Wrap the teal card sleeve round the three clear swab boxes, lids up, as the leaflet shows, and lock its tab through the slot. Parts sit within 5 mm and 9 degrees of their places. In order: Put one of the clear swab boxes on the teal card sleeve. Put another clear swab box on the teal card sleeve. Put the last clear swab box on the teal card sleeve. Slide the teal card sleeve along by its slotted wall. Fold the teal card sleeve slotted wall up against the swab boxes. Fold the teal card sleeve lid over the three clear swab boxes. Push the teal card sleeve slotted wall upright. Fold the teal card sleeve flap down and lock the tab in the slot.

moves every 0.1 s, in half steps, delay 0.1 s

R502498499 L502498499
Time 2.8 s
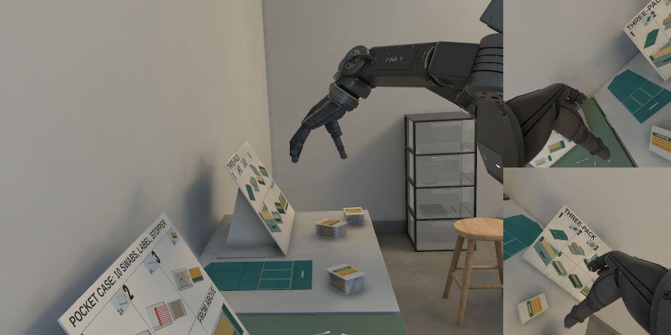C512 R546559642500600500401500514080t513490603i518589604m503590605r489590602l476588586e630519684 L530554528500600500599500486081t513510603i518411604m503410605r489410602l476412586e596513462

R504500498
R504502494495500498500
R508506483488498497500
R510512469477498493500e497502499
R515516456466496489500e497502499
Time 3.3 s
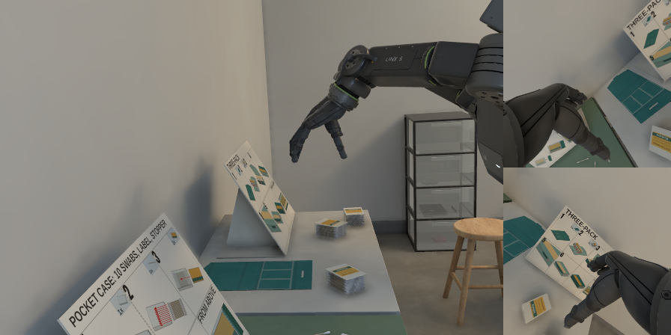C512 R547560640502600494401503514080t513490603i518589604m503590605r489590602l476588586e630520684 L530554528500600500599500486081t513510603i518411604m503410605r489410602l476412586e596513462

R517518441456496485500e496504500
R520514429443498482500e496508502
R522508419433502480500e496508502
R520498411421506477500e497512504
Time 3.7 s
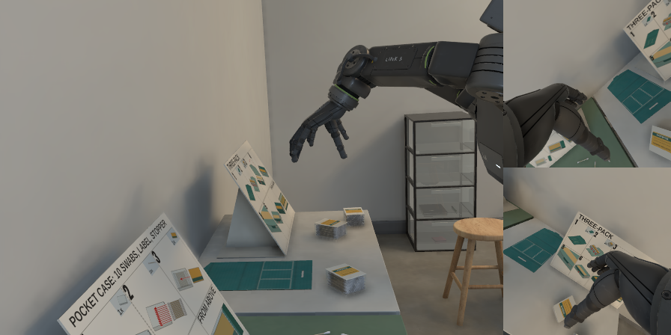C512 R550563628512594467402516510080t513490603i518589604m503590605r489590602l476588586e630520684 L530554528500600500599500486081t513510603i518411604m503410605r489410602l476412586e596513462

R517484408411510475500e497514504
R509466412401518473500e498516505
R497450422396528471500e498518505
R480436439390540468500e498518505
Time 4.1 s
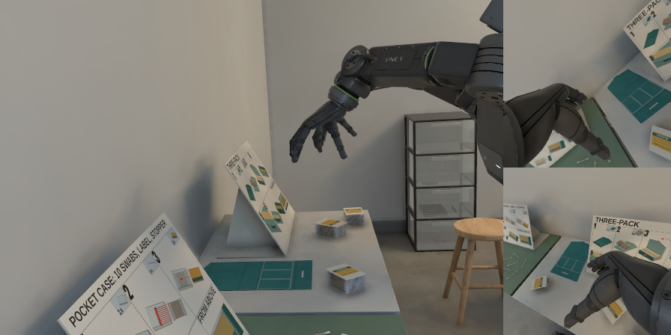C512 R552557612519562424406534505080t513490603i518589604m503590605r489590602l476588586e630522685 L530554528500600500599500486081t513510603i518411604m503410605r489410602l476412586e596513462

R460428461385550463500e498520505
R440426490384562460500e498520505
R420436527385572452500e498520505
R406456564389584446500e498522505
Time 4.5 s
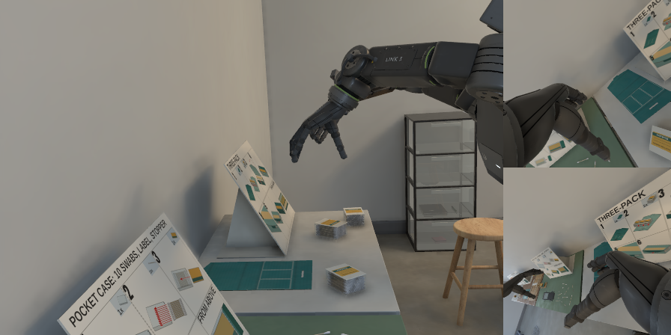C512 R543544607497501400418557503080t513490603i518589604m503590605r489590602l476588586e630525686 L530554528500600500599500486081t513510603i518411604m503410605r489410602l476412586e596513462

R398488599391592438500e502526508
R400526626399600430500e501524506
R411568650404604422500e501524506
R434610666410608412500e501526506
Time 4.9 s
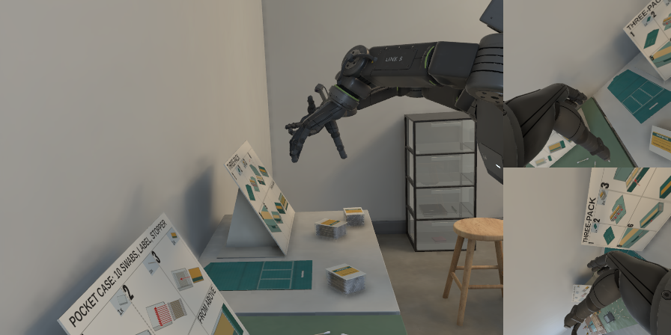C512 R524544626441460430446584497080t513490603i518589604m503590605r489590602l476588586e630529687 L530554528500600500599500486081t513510603i518411604m503410605r489410602l476412586e596513462

R463646674413610404500e503526507
R499676673415608399500e503528507
R537692659417606393500e506532508
R572694639417604393500e508532507
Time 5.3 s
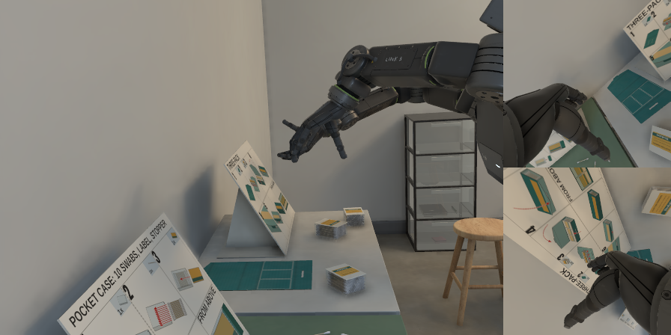C512 R519570656401488496490595472080t513490603i518589604m503590605r489590602l476588586e631534689 L530554528500600500599500486081t513510603i518411604m503410605r489410602l476412586e596513462

R603688611418598391500e508534507
R623668579418592395500
R636644549419582399500
R639614519423574406500
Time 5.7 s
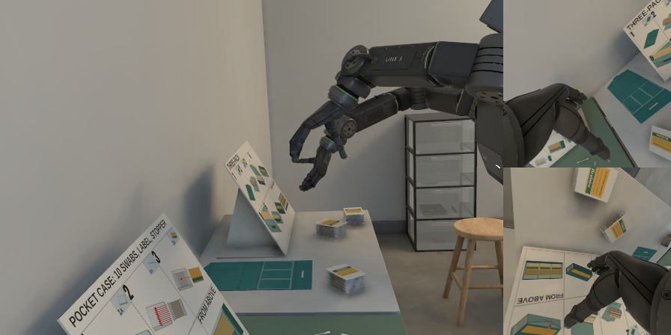C512 R537602673423553536515569430080t513490603i518589604m503590605r489590602l476588586e634539690 L530554529500600500599500486081t513510603i518411604m503410605r489410602l476412586e596513462

R633584495423564412500
R620556479428554421500
R605534470432544430500
R588514467439536440500
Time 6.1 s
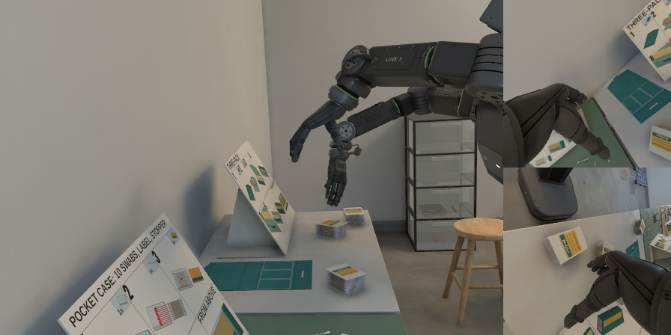C512 R559615671468592524510528405080t513490603i518589604m503590605r489590602l476588586e637543691 L530554529500600500599500486081t513510603i518411604m503410605r489410602l476412586e596513462

R571502469448530450500
R555492472455524461500
R543490478464518470500
R530490484475512479500
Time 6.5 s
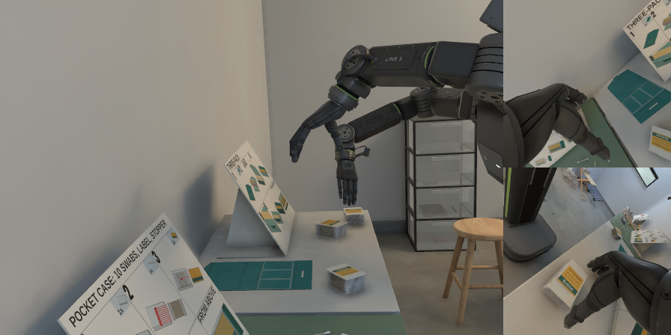C512 R570615666493600500499500400080t513490603i518589604m503590605r489590602l476588586e639545692 L530554529500600500599500486081t513510603i518411604m503410605r489410602l476412586e596513462

R519492489482506486500
hold
hold
hold
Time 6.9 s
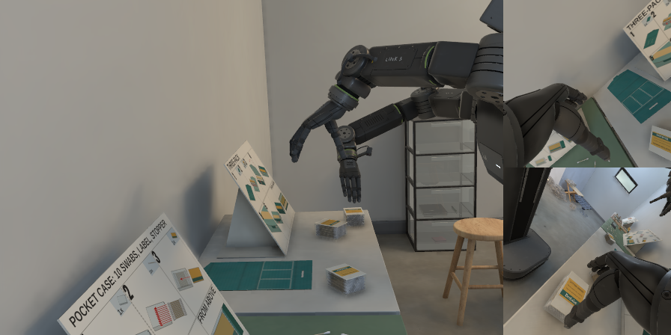C512 R572614665500600493496493400080t513490603i518589604m503590605r489590602l476588586e639546692 L530554529500600500599500486081t513510603i518411604m503410605r489410602l476412586e596513462

hold
hold
hold
R504498498
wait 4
Rt500497499i500504498m500502499
Rt500490495i500512494m500508496r500505498l500502499
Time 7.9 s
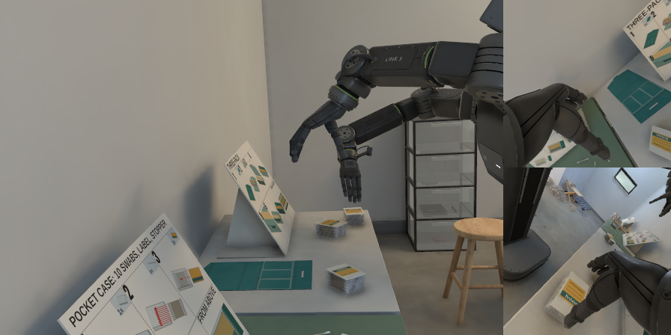C512 R572614665500600493496493400080t513489603i518590604m503590605r489590602l476588586e640546692 L530554529500600500599500486081t513510603i518411604m503410605r489410602l476412586e596513462

Rt498484491i500517490m500515491r500511494l499508495
Rt500484489i500517489m500516489r500517488l499511491
Rt500489490i500513489m500510492r500513491l498515486
Rm500507494r500507494
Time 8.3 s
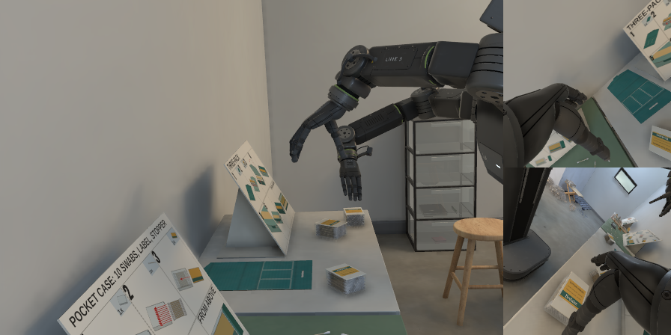C512 R572614665500600493496493400080t512471592i517607595m503607594r489606592l475598578e640546692 L530554529500600500599500486081t513510603i518411604m503410605r489410602l476412586e596513462

Rr500505495
Rl499503496
Rt500502503i500495504m500496503r500496503l501496504
R501498497502502499500t500508507i500489509m500490508r500489509l502491509
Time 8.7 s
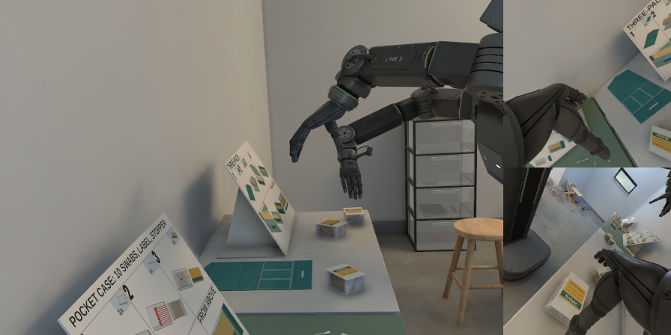C512 R572614665500600493496493400080t512470590i518609591m503609592r489609589l475603572e640546692 L530554529500600500599500486081t513510603i518411604m503410605r489410602l476412586e596513462

Rt500511509i500488509m500488509r500489509l502495505
Rt501510507i500494504m500495504r500496503l501496504
Rt501505503i500498501r500497502
Rt500501500i500493503m500497501
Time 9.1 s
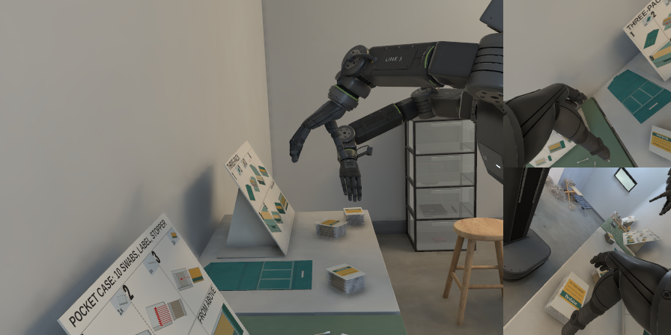C512 R572614664500600493495493400080t513481599i518599599m503600599r489600597l477595581e640546692 L530554529500600500599500486081t513510603i518411604m503410605r489410602l476412586e596513462

Rt500495496i500498501m500497501
R502498499t499500500
Rt500507503i500498501m500499501
Rt500519507i500491503m500496501
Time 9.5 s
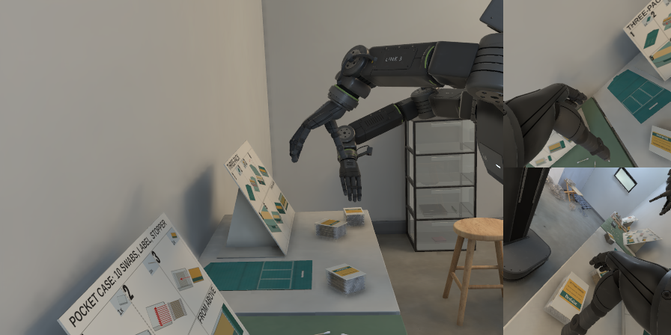C512 R572614665500600493495493400080t512481599i518596600m503597600r489598598l477595581e640546692 L530554529500600500599500486081t513510603i518411604m503410605r489410602l476412586e596513462

Rt500501500i500501499m500500501
Rt500503501i500499500m500498501
Rt500491497i500506498m500502500
R503512496
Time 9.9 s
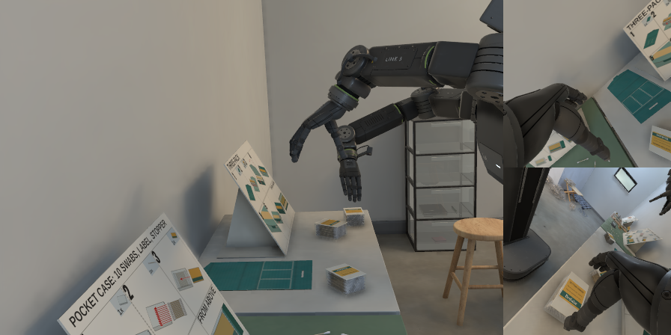C512 R572614665500600493495493400080t512487601i518594601m503596602r489598598l477595581e640546692 L530554529500600500599500486081t513510603i518411604m503410605r489410602l476412586e596513462

R502534495t500495498
R504554494
R502564495
R503560496
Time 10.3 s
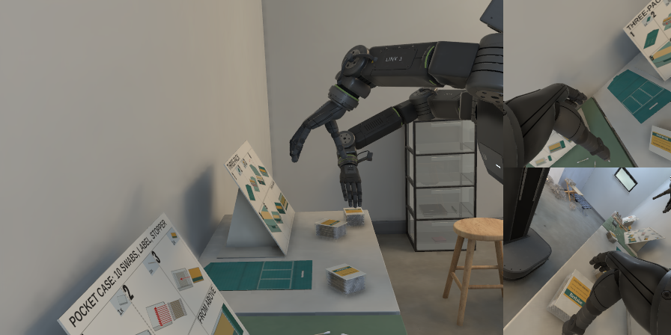C512 R572621664500600493495493400080t513482599i518596600m503597601r489598598l477595581e637548691 L530554529500600500599500486081t513510603i518411604m503410605r489410602l476412586e596513462

R501552497
R502536499
hold
hold
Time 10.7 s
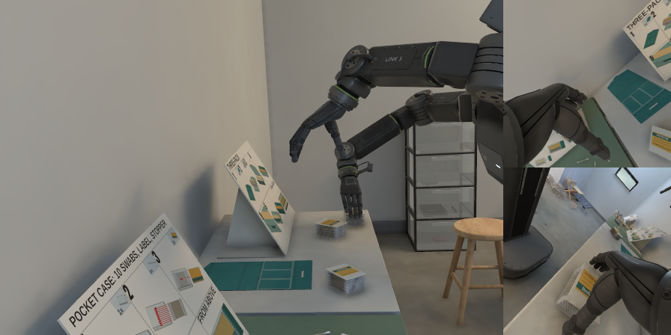C512 R572628664500600493495493400080t513482599i518596600m503597601r489598598l477595581e635551691 L530554529500600500599500486081t513510603i518411604m503410605r489410602l476412586e596513462

hold
Rm500499500r500499500l500499501
Rt500506504i500494504m500493504r500494504l500490507
Rt500511505i500489505m500488504r500488504l500486509
Rt500511505i500486505m500488503r500488503l500488507
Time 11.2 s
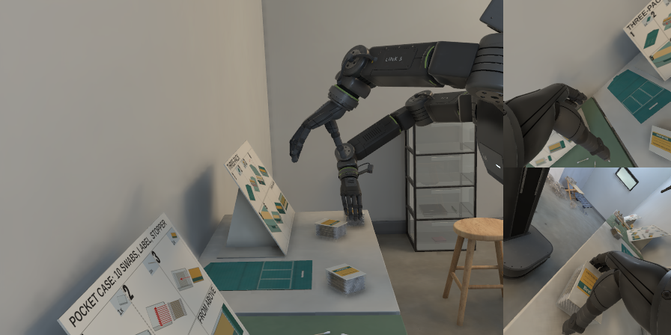C512 R572628664500600493495493400080t512487602i517592603m503591604r489592601l477586587e635551691 L530554529500600500599500486081t513510603i518411604m503410605r489410602l476412586e596513462

Rt500512502i500488502m500489501r500489501l500497502
Rt500499499i500504499m500495500
Rt500505502i500496501m500499500r500499500
Rt500514505i500491502m500498500
